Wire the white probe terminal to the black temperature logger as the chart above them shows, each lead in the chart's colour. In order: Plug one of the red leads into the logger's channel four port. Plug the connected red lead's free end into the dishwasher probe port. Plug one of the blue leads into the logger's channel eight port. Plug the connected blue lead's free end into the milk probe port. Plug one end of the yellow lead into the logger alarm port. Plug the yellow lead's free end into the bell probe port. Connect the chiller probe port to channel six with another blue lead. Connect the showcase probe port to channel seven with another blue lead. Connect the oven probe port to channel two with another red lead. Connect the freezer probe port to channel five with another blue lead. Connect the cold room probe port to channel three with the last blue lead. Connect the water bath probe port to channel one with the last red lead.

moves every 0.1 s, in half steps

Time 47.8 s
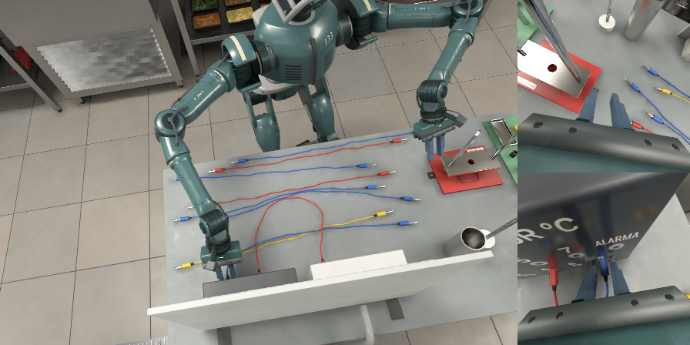C564 R459769297509582443401500484024e421706393 L621750386523582447408500460025e645698480

R498500501 L501500502500498500500
R499494505 L505500509500490500500
R498486513 L511500515500482500500
R498476520 L518500522500472500500
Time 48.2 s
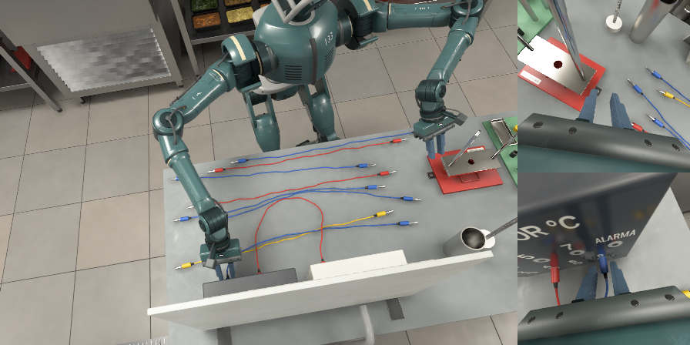C564 R459767298509582443401500484024e420706394 L623750388527582450412500452025e645698481

R501470525500498500500 L521500527500466500500
R511470531500496500500 L523500531500462500500
R520472534500492500500 L523500531500462500500
R528476537500490500500 L523500531502462499500
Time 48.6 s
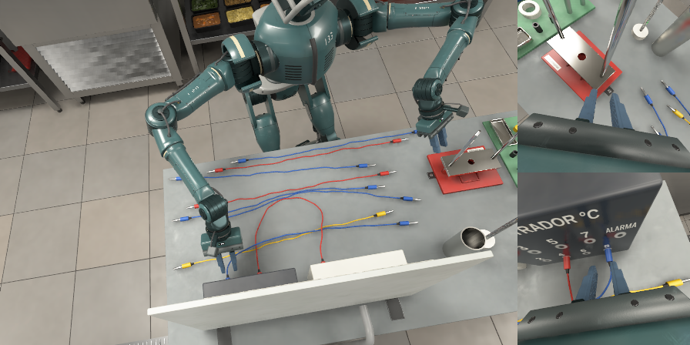C564 R461761305511582443402500480024e415704398 L627750394540582458428500430025e645697481

R536478537501488502500 L523500531502462499500
R540478537501488502500 L523500531500462500500
R540478537502488499500 L522500533500462500500
R537480536502486499500 L522500533500462500500
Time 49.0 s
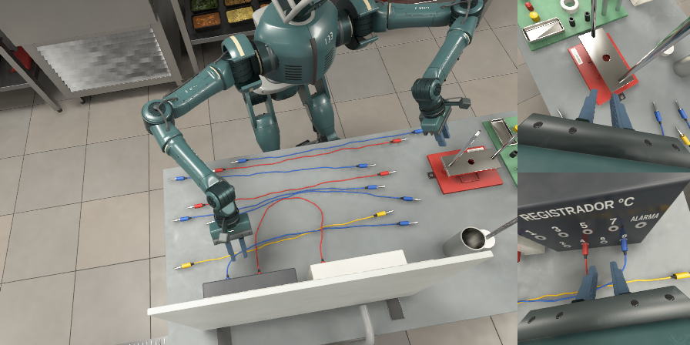C564 R469756313516582445404500472024e413704400 L632750401550582471450500413025e644697480

R539480535500486500500e495488508 L521500532502462499500
R540480537500486500500 L521500532502462499500e496492493
R540478537502488499500 L518500531500464500500
R533482532502490499500 L516500528500468500500
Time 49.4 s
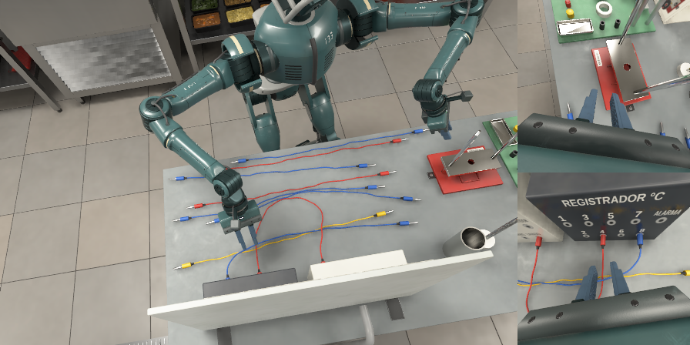C564 R477752321521582447407500463024e412702402 L636750407555582485475499403025e644696480

R526486524500492500500 L513502522500474500500
R514494512 L507500512500486500500
R505498504500498500500
hold
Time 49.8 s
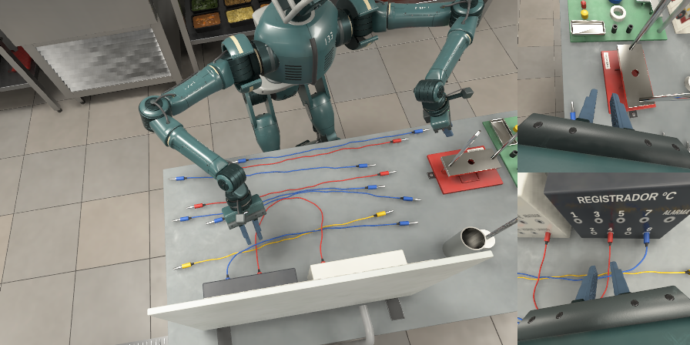C564 R480750323522582447408500460024e412701402 L637750410556582490484499401025e644696480

hold
hold
hold
L499500498
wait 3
B499498496
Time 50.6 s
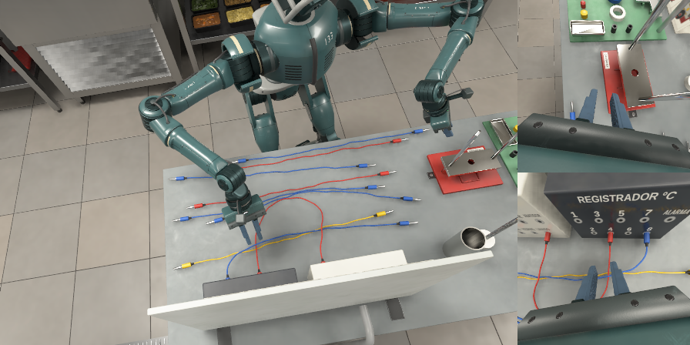C564 R480751323523582447408500460024e412701402 L637750409556582490484500401025e644696480

B498491484
R500500500 B496482468
B494475456
B493473450
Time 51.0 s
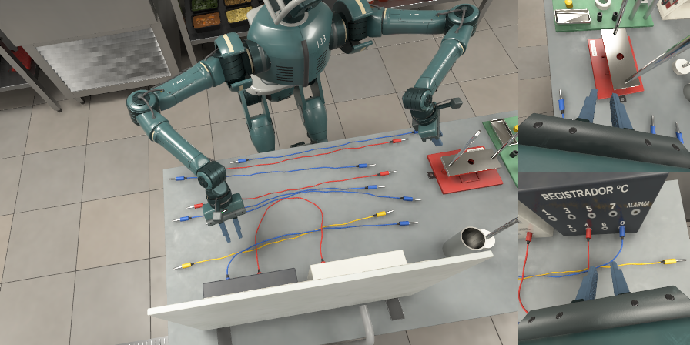C564 R460751325518582446405500468024e399701409 L624750399555582486476500403025e636696468

B493474452
B495479462
B497487477
B499494488
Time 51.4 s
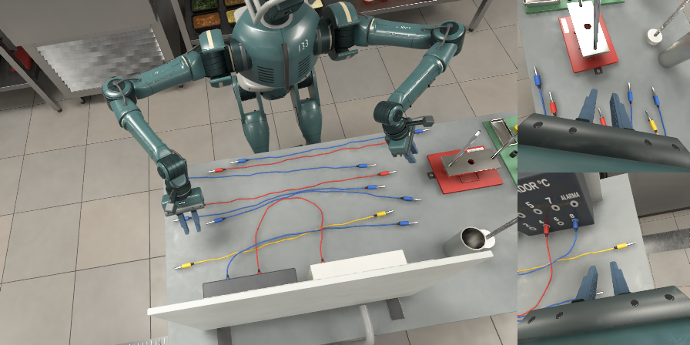C564 R432751331512582444402500478024e381701422 L603750386554582480465500406025e624696453

B500493486
B500485472
B499477458
B498472451
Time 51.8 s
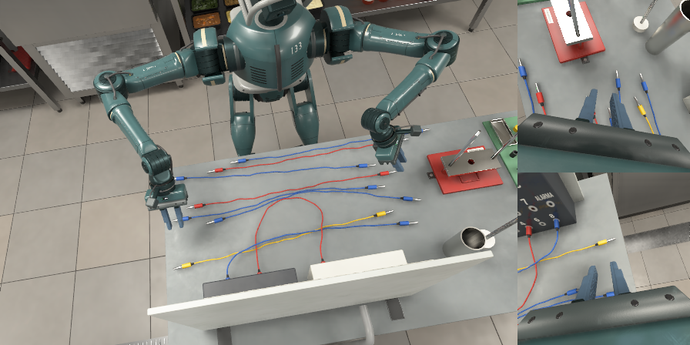C564 R416751335508582443401500486024e371701429 L591750377552582476458500409025e616696443

B498472452
B499477460
B499486473
hold
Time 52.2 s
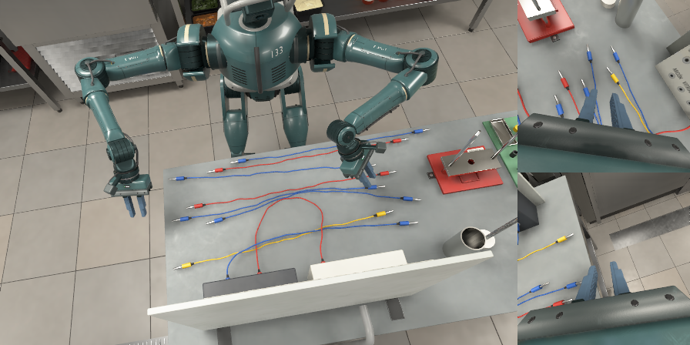C564 R388751345502582443400500497024e355701444 L567750366549582470448500415025e600696428

hold
L503502501500500500500
hold
hold
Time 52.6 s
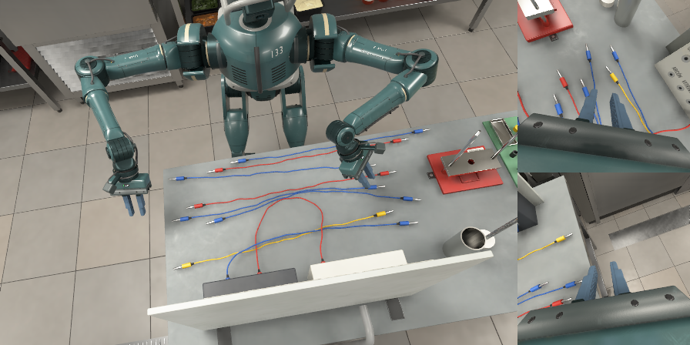C564 R389751345501582443400500498024e356701444 L567750366549582470448500415025e600696428

hold
L515508486500490500500
L529518471500480500500
L544528456500470500500
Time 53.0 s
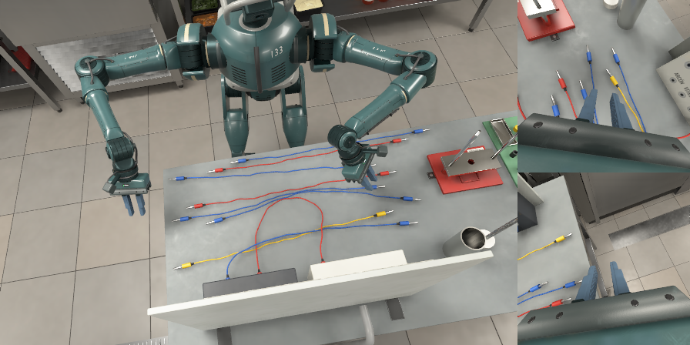C564 R389750345501582443400500498024e355701444 L570752363551582474454500411025e599697427

L551532449500464500500
L556534446500462500500
L555534444499460498500
L555534444499460498500
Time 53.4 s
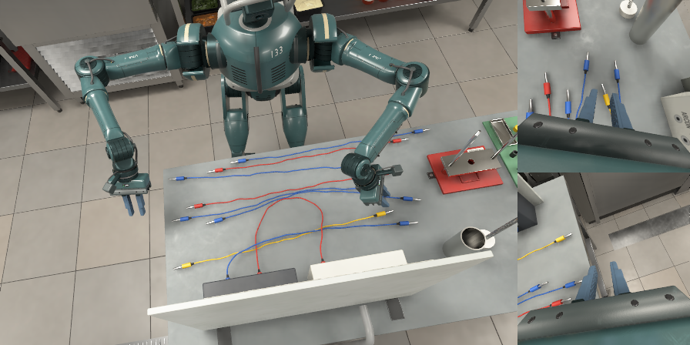C564 R389750345501582443400500498024e355701444 L581759352556582489480500402025e593701419

L554532445499462498500
L546528452500468500500
L536522463498476501500
L519512477497486499500
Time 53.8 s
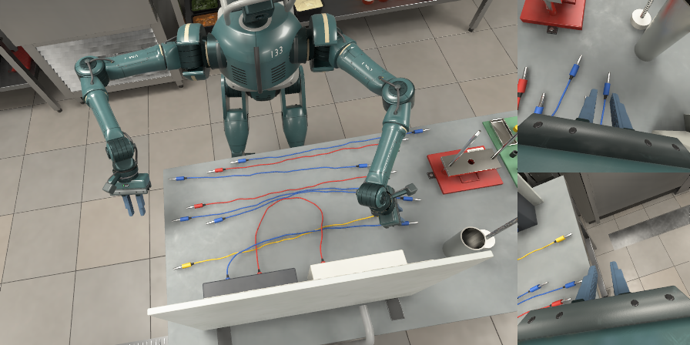C564 R389751345501582443400500498024e355701444 L591765343557582503504501400025e584707411

L507502491
hold
hold
hold
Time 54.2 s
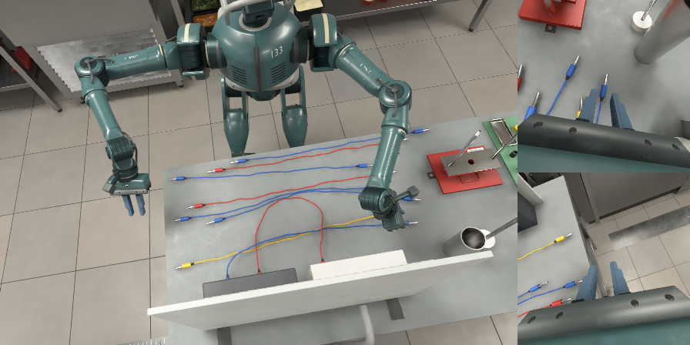C564 R389750345501582443400500498024e355701444 L592766342557582503506500400025e582707410

hold
hold
L503500501
hold
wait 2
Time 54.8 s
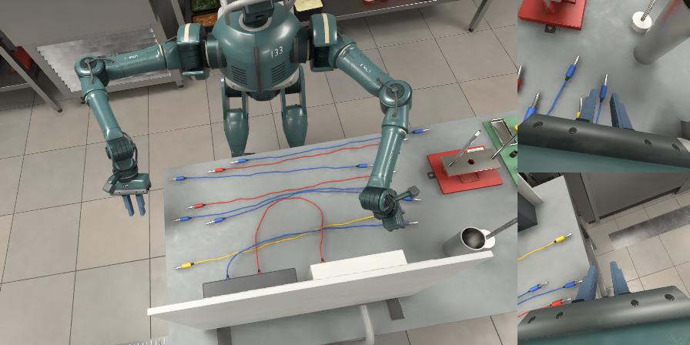C564 R389750345501582443400500498024e355701444 L592766342557582503506500400025e583707411

L512530500500502500500
L524558497501504502500
L522564498
L512546500
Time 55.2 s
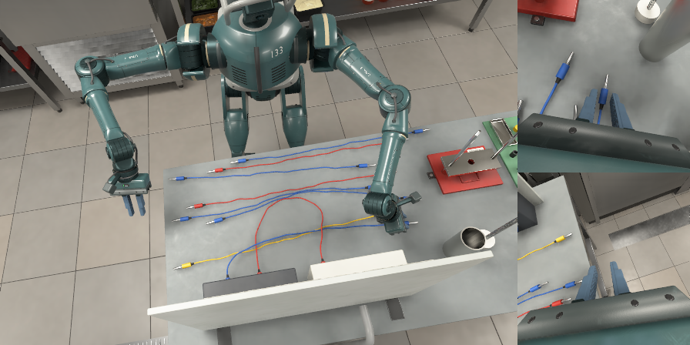C564 R389750345501582443400500498024e355701444 L596776341557582503505501400025e583712410

L503522501
hold
L502504499
L502504499500500500476
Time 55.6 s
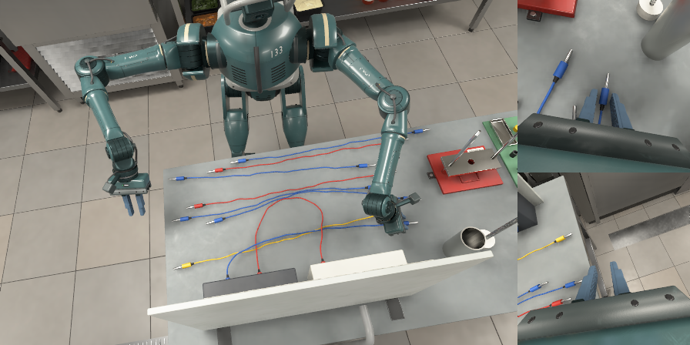C564 R389750345501582443400500498024e355701444 L596777341557582503504500400024e583713410

hold
L501504502502500499500
hold
hold
hold
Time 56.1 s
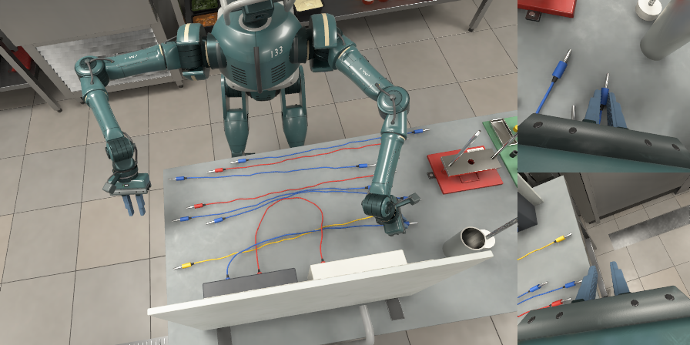C564 R389751345501582443400500498024e355701444 L596777341557582502504500400013e583713410

L494484501501506502500
L484462500501512502500
L468442493500522500500
L453440491500530500500
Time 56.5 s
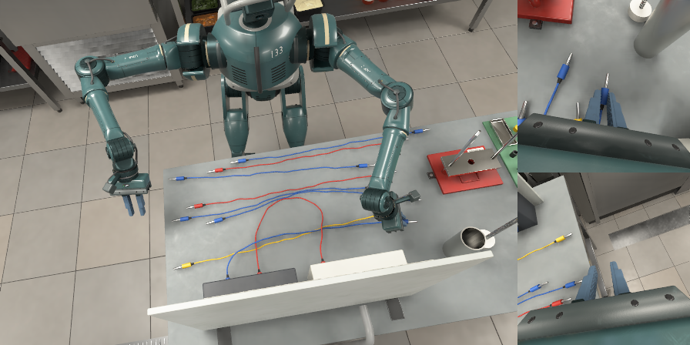C564 R389750345501582443400500498024e355701444 L593771341557582498496500400013e585709412

L446456487500534500500
L446474487500536500500
L444484487500538500500
L444484487501538502500
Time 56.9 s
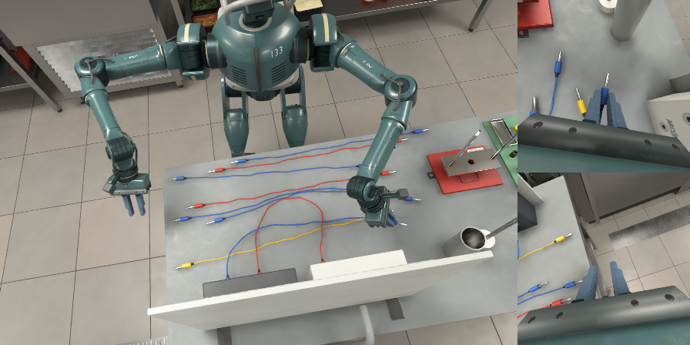C564 R389750345501582443400500498024e355701444 L581764338555582483470500405013e586704413

L444484487501536502500
L444486487501536502500
L442488488500538500500e496482500
L442486488500538500500e496484500
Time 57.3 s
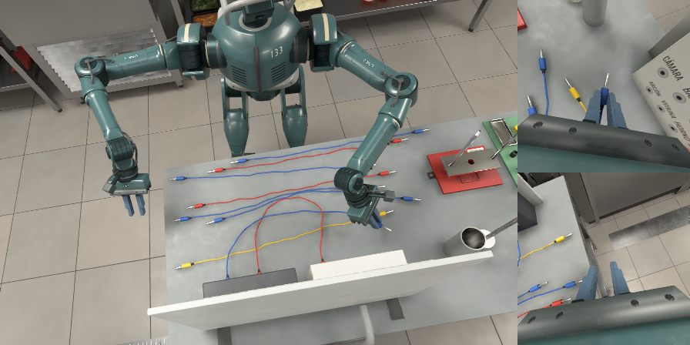C564 R389750345501582443400500498024e355701444 L569761335548582469445500416013e585702413

L444484487501536502500
L444486487501536502500
L443486490500538500500
L441486491500538500500
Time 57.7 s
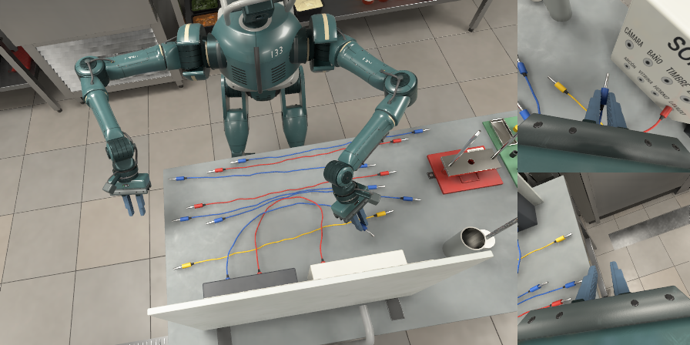C564 R389750345501582443400500498024e355701444 L557757333538582458425501434013e585700413

L442484488501538502500
L442486488501538502500
L441488486499536503500
L442490481498536501500
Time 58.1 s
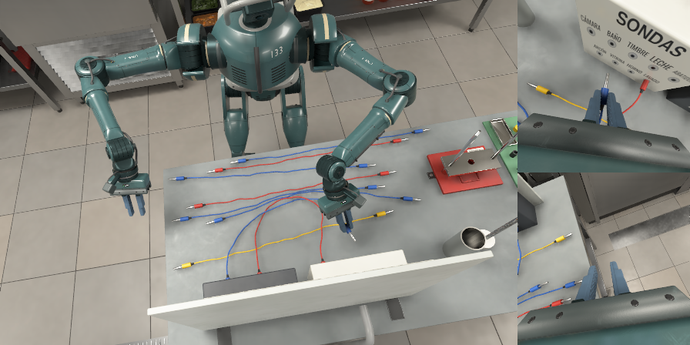C564 R389750345501582443400500498024e355701444 L545754330524583449410500457013e583699412

L447496469500536500500
L451502457500534500500
L459506454500528500500
L472506463500522500500
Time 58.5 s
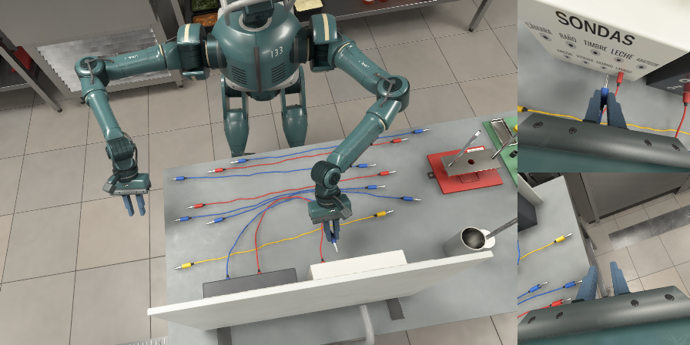C564 R389750345501582443400500498024e355701444 L535754322512583445402500480013e578701409

L486504480
L496500493498504501500
hold
hold
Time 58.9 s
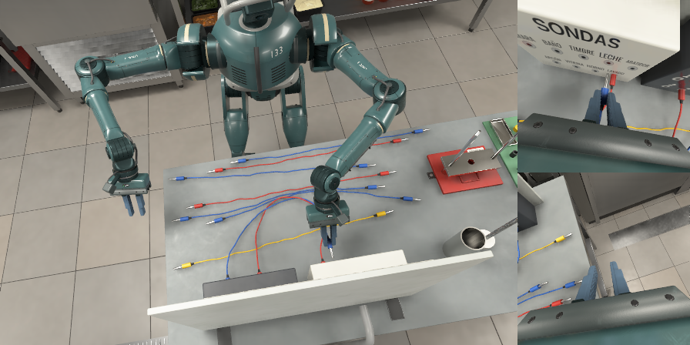C564 R389750345501582443400500498024e355701444 L533755320508583444401500485013e576702408

L503500489500498500500
L507500480
L506502475500498500500
L506500475
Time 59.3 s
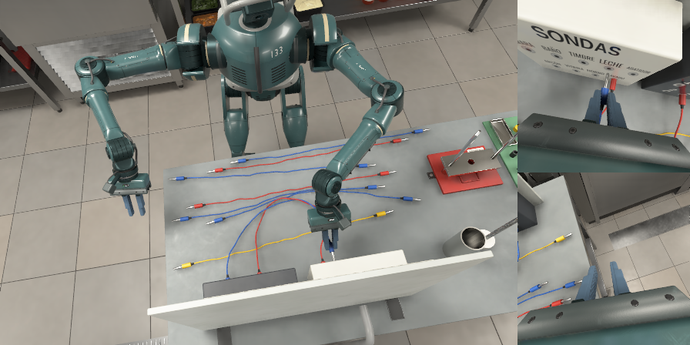C564 R389750345501582443400500498024e355701444 L534755316509583445401500484013e574702407

L505498474
L503498473
L507500468
L507500464497500499500
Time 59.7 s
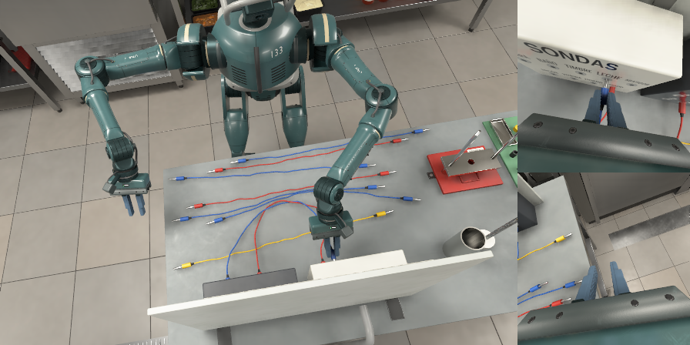C564 R389750345501582443400500498024e355701444 L535755311509583445401500484013e570704404

L506498459
L508498458
L506498466
hold
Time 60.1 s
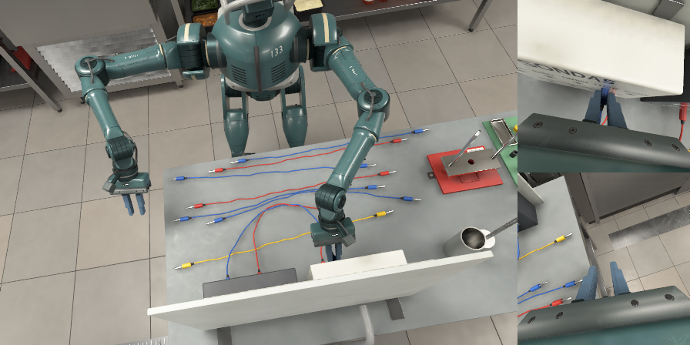C564 R389750346501582443400500498024e355701444 L535755307509584447401500484013e566705403

hold
hold
L503498489
L502498499493500500500
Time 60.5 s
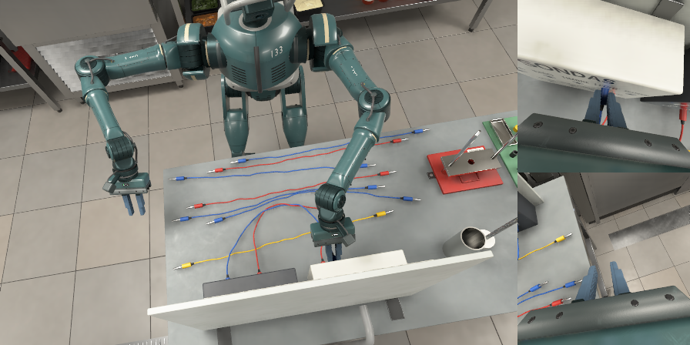C564 R389750345501582443400500498024e355701444 L535755307509584446401500484013e566705403

L501498502
hold
hold
L500496500500500500512
hold
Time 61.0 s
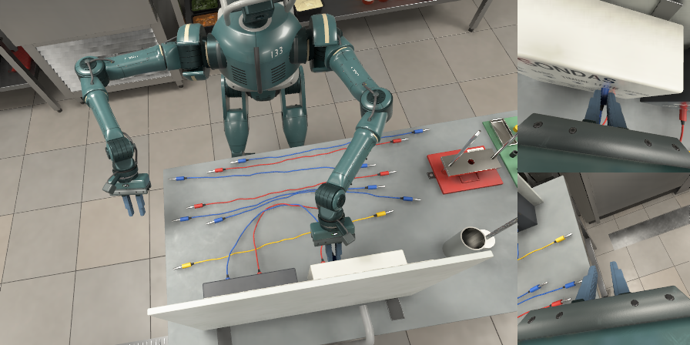C564 R389751345501582443400500498024e355701444 L535755307509583445401500484013e568705403

hold
hold
R500500500500502500500 L501500502
R498500501500510500500 L500492507
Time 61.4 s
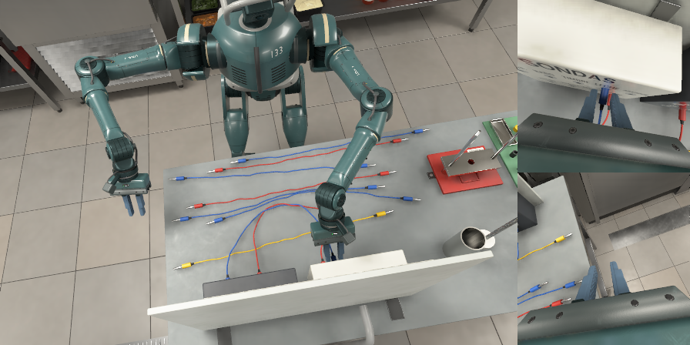C564 R389751345501582443400500498024e355701444 L535755308509583445401500484025e568704403

R497500499500518500500 L497484515
R496498500500528500500 L498476524
R494500501500534500500 L499476533
R494500501498538501500 L503480545500502500500
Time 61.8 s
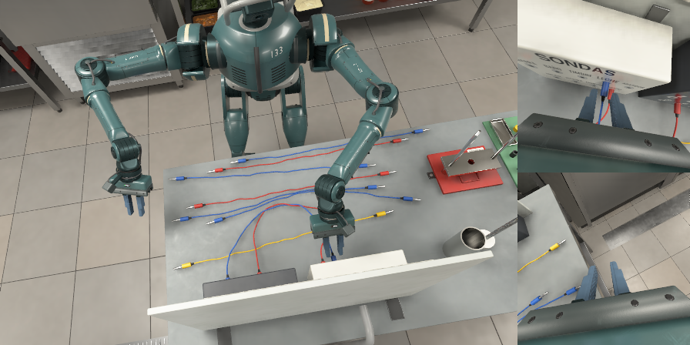C564 R388750345491582444401500516024e357700442 L535750312509583444401500484025e572701406

R496500500500538500500 L507490552500506500500
R494500501500538500500 L513498557500506500500e554486533
R494498501500538500500 L517502560500506500500e553486534
R494500501500540500500 L515504561500506500500
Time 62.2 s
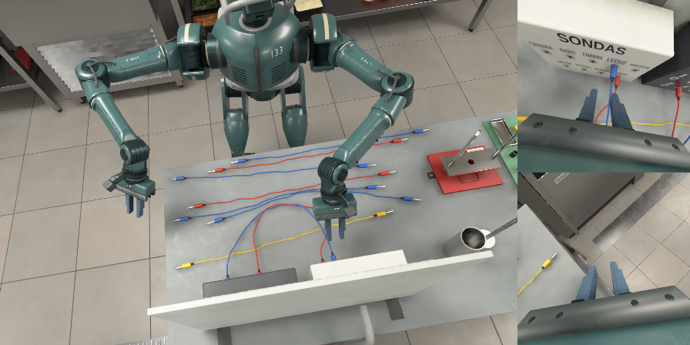C564 R387750345476582448410500543024e360698437 L537749324507582443401500488025e583698412

R495500503500540500500 L515504561501508502500
R495498503498538501500 L515506561503508501500
R495498503498538501500 L517504560502506499500
R495500503500538500500e525484471 L517504560500506500500
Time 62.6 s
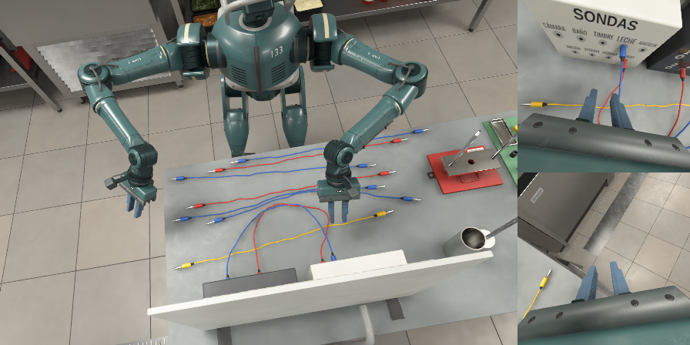C564 R386750346462582457425500566024e364696431 L540750337504582443400500493025e593698420

R496500505500536500500 L516506558501506502500
R498498504500530500500 L512504551501506502500
R499500503500524500500 L509502539
R498500501500514500500 L505502520500502500500
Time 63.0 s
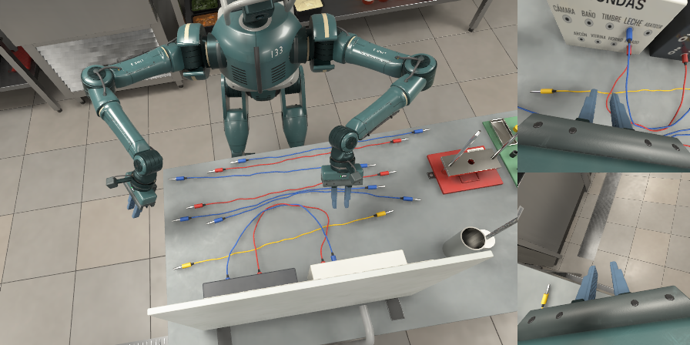C564 R385750347453582467442500582024e368693426 L543750347501582443400500497025e600699427

L502502508
hold
hold
B500500501
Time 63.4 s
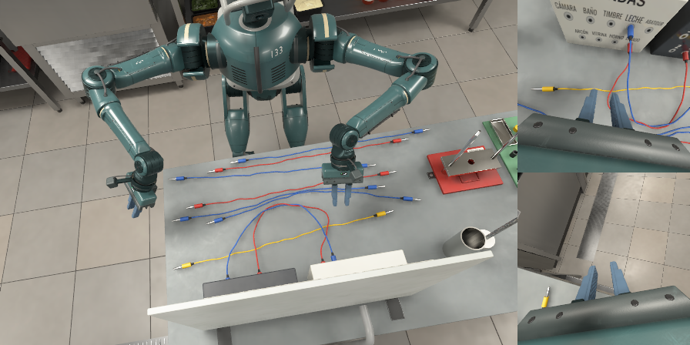C564 R385750347453582468444501583024e369693426 L544751348501582443400500497025e601700428

B500500510
B500501527
B500501545
L502500499 B500501557
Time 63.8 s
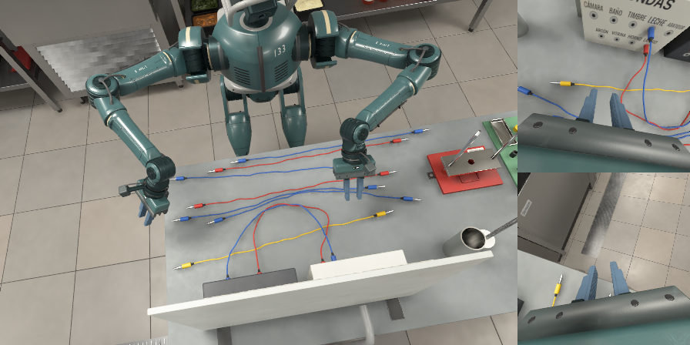C564 R398750338456582463437501577024e373693418 L556751354507582443401500488025e605700436

B499500562
B499500559
R500500500 B500501548
B500501532
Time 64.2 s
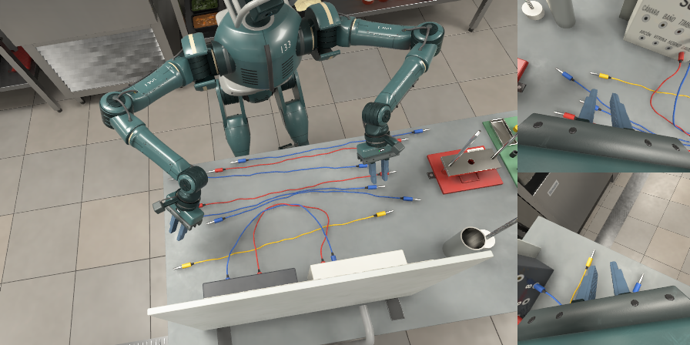C564 R423750327462582457425500566024e387693400 L577750368515582445404500473025e611700458

B500500514
hold
hold
hold
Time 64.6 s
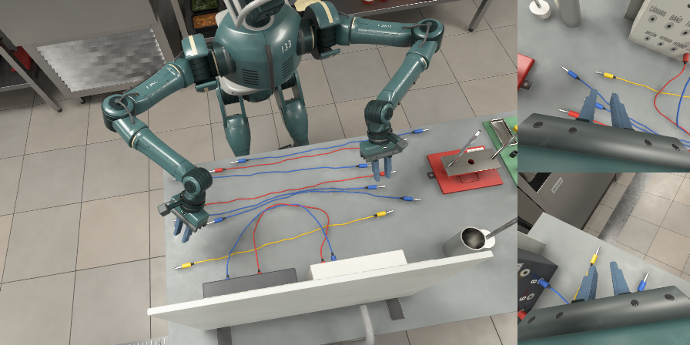C564 R425750326463582456424500566024e389693398 L578750369516582445404500472025e612700461

hold
hold
R499502498500502500500
R500506493500508500500
R502514487500516500500
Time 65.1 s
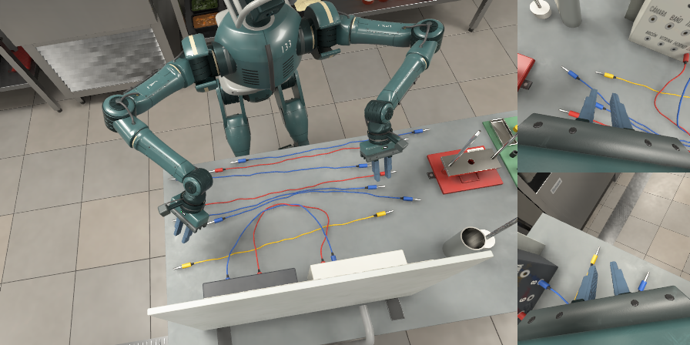C564 R425751326462582457426500567024e390693397 L578750369516582445404500472025e612700461

R503522482500524500500
R501526478500530500500
R502528476500532500500
R502528476500532500500
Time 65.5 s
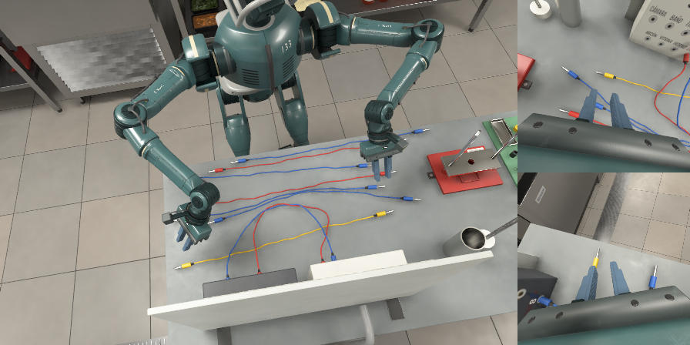C564 R425756321454582466441500581024e398696392 L578750369516582445404500471025e612699461

R504528475498532501500
R504526475498532501500
R504526475500532500500
R502526476500532500500
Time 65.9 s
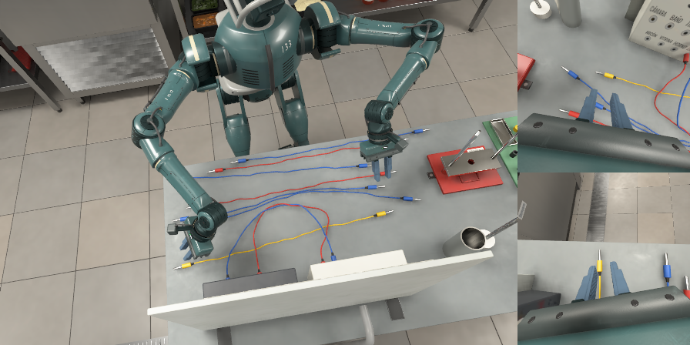C564 R426762316447582478462500592024e410700386 L578750369516582445404500471025e612699461

R502524480500526500500
R504518486500520500500
R502510492498512501500
hold
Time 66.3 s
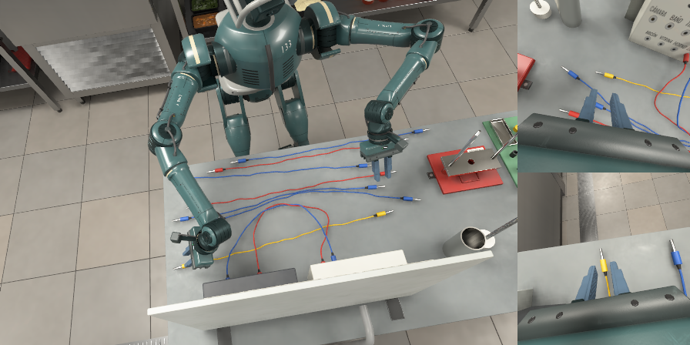C564 R427766313444582487477500597024e420705383 L578750369516582445404500472025e612699461

hold
hold
R490530494500498500500
R482560492
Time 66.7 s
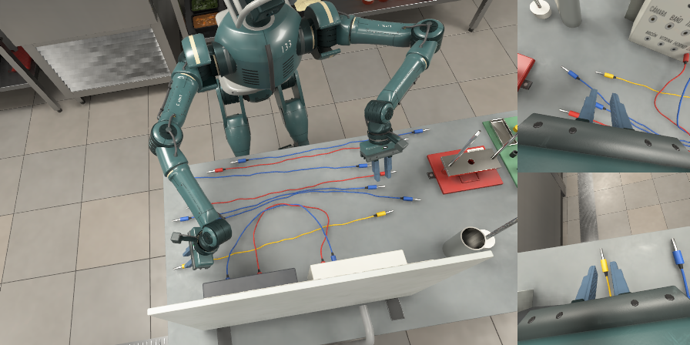C564 R426768312444582486477500597024e420706383 L578750369516582445404500472025e612699461

R483566494502498499500
R491544496
R497522499
hold
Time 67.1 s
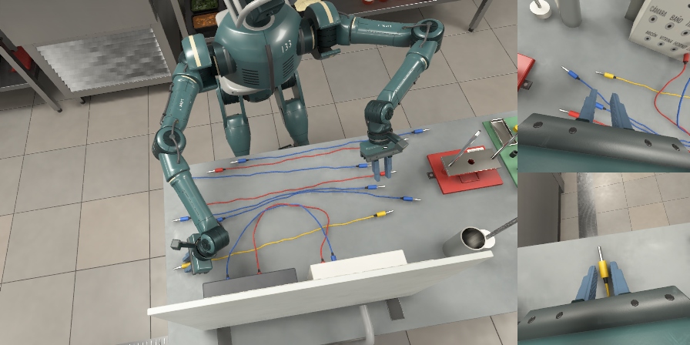C564 R423778311445582487476500597024e420712382 L578750369516582445404500472025e612700461

R500502500
hold
R500502500500500500476
hold
hold
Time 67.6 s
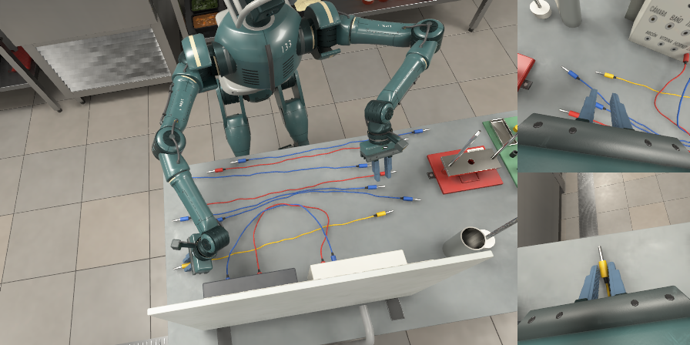C564 R424778311445582486476500597014e420712382 L578751369516582445404500472025e612700461

hold
hold
hold
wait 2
R506482506500494500500
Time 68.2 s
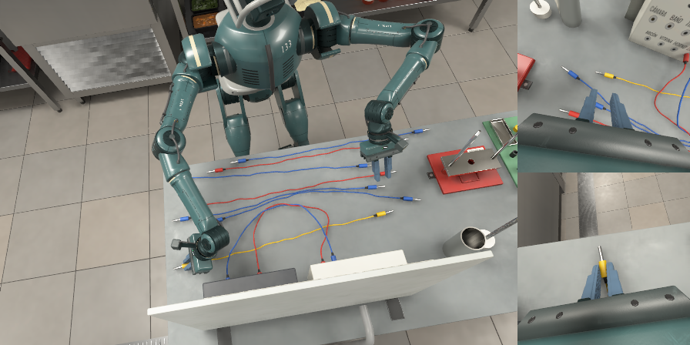C564 R424778311445582486475500597012e420712382 L578750369516582445404500472025e612700461

R512462512500488500500
R520442514500480500500
R524440516502472499500
R524454509502466499500
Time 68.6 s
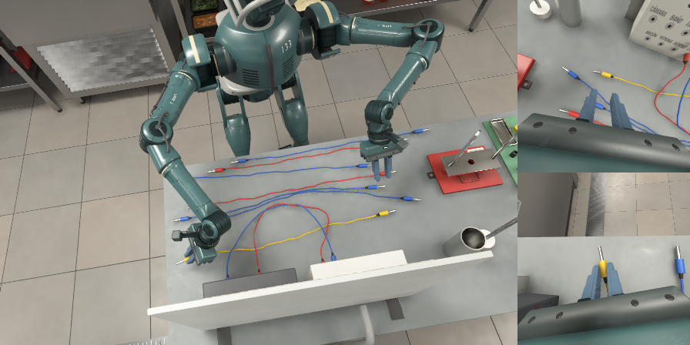C564 R428766314448582477459500591012e413704385 L578750369516582445404500472025e612700461

R520474502500464500500
R520486498500462500500
R520486498500462500500
R518486499502462499500
